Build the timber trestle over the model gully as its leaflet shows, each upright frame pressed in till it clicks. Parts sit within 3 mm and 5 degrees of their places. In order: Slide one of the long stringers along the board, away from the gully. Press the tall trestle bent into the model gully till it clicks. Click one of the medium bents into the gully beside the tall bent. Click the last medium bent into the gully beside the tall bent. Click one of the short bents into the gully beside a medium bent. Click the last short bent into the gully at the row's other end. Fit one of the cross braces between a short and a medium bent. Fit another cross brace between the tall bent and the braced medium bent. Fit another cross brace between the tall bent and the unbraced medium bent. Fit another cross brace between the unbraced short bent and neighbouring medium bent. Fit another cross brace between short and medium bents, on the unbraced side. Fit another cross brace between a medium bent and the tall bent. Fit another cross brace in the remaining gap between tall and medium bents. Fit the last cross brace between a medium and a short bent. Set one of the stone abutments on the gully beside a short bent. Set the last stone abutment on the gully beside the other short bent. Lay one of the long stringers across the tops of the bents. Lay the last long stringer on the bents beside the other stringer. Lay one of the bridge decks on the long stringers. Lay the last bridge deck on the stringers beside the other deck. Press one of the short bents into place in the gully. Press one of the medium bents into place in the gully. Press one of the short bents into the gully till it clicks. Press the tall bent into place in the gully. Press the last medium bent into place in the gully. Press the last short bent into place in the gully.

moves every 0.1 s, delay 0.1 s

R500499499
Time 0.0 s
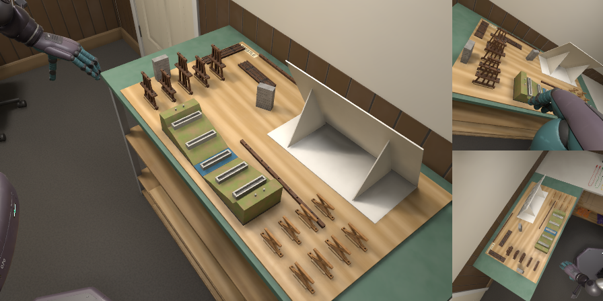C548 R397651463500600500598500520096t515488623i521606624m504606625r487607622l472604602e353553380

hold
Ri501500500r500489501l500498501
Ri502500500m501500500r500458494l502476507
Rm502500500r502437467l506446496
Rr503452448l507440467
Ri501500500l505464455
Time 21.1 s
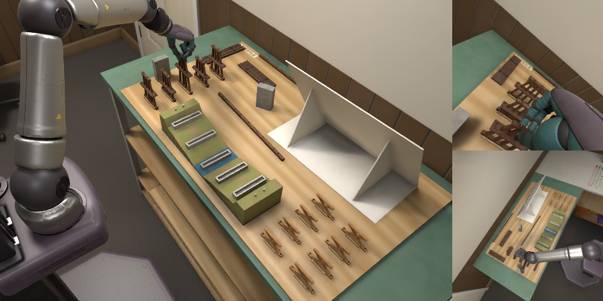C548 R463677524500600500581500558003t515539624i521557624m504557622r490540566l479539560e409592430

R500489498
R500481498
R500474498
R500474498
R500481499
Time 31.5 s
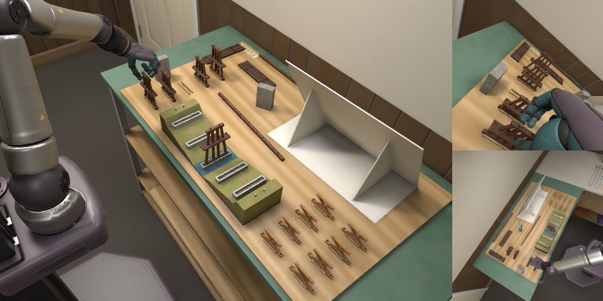C548 R434682504500600499582500557023t515528624i524566625m506565626r490540566l479539560e396582414

Rt500506500i498497500m499494498
Ri498495499
Rt501507500i499495499m499494498
Rt501508499i499494498m499494497
Rt501509499i500495499m499494497
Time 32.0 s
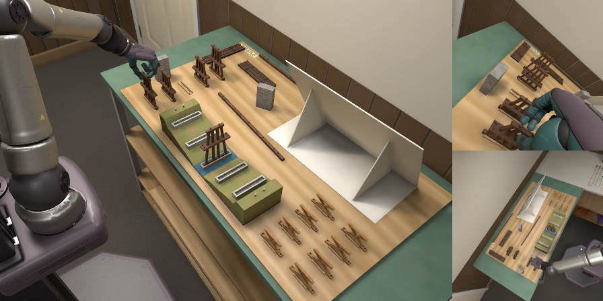C548 R434682504500600499582500557012t515534624i522562624m505559624r490540566l479539560e396582414

Rt501509498i500496499m500495497
Rt501511497i500496499m500494497
Rt501512496i499495499
Rt501512496
Rt500513496m501494497
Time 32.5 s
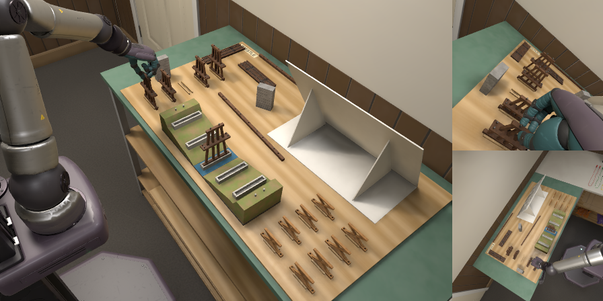C548 R434682504500600499582500557004t515539624i521557624m503557622r490540566l479539560e396582414

Rt500513495
Rt500514495
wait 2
R500490499
R500481499
R500475499
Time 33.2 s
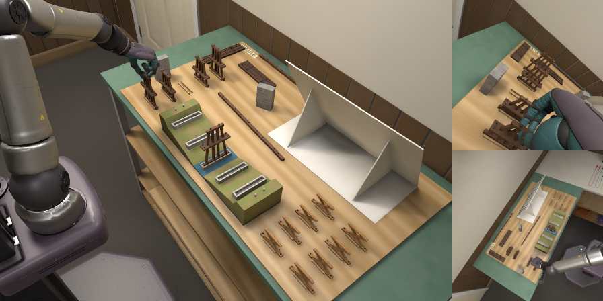C548 R434681504500600500582500557003t515539624i521558624m504557622r490540566l479539560e396582414

R500475498
R500482499
R500489499
hold
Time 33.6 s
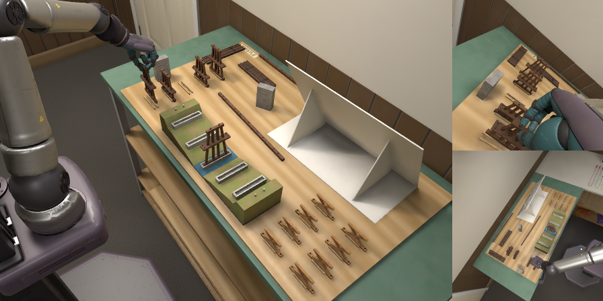C548 R434674504500600500582500557003t515539624i521558624m504557622r490540566l479539560e396580410

hold
hold
R503489495
R506480492501501500500
R512472485501508500500
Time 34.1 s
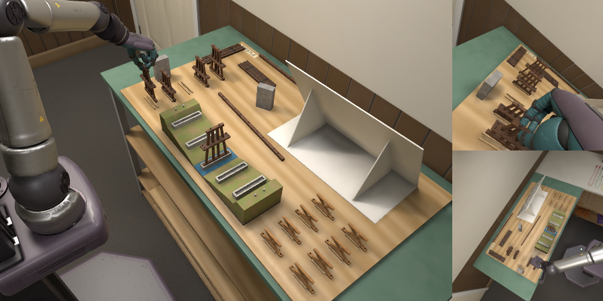C548 R434673504500600499582500557003t515539624i521558624m504557622r490540566l479539560e397580409

R518471479500517501500
R525470472500525501500
R531471466500530501500
R535472461500533500500
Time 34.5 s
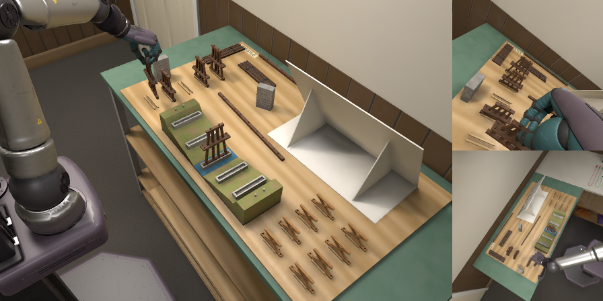C548 R440664498499600500590501545003t515539624i521558624m504557622r490540566l479539560e397578404

R537474459499534500500
R537479458499534500500
R538484458499535500500
R537492458499535500500
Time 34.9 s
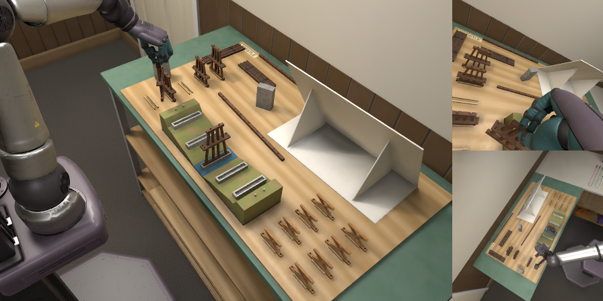C548 R451656486499600500600501509003t515539624i521558624m504557622r490540566l479539560e397577400

R538498458499535501500
R538506458499534501500
R538512458499534501500
R538518458499534500500
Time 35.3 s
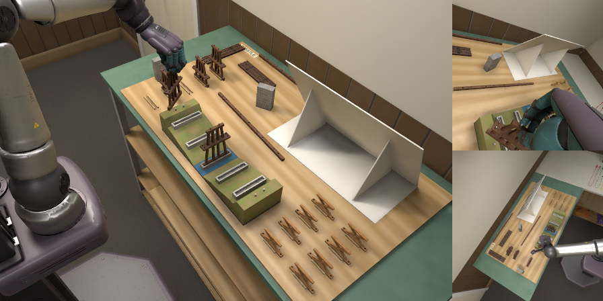C548 R463654473498600500595502470003t515539624i521558624m504557622r490540566l479539560e399577402

R537522458499534500500e507509525
R535524460500534500500
R532524464500532500500
R524523472500523500500
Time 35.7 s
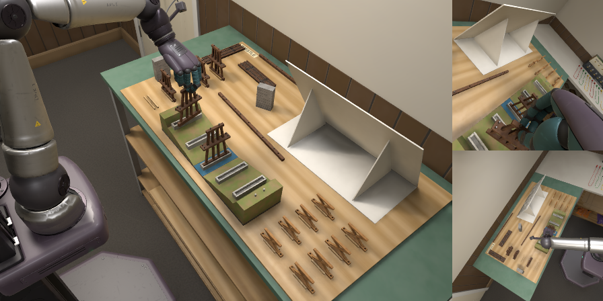C548 R475661459498600501577502436003t515539624i521558624m504557622r490540566l479539560e401580409

R516522481499513500500
R509516488
R504508494500502500500
R501503497
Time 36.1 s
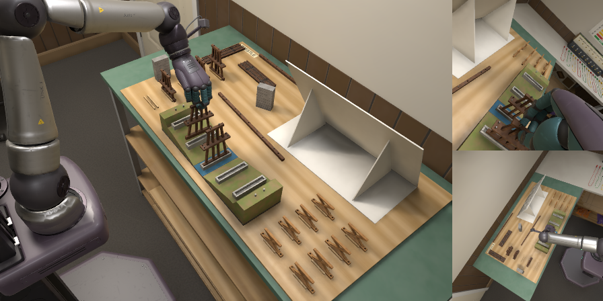C548 R482668452498600501563502422003t515539624i521558624m504557622r490540566l479539560e404582415

hold
hold
hold
R500501499
R500502499500499499500
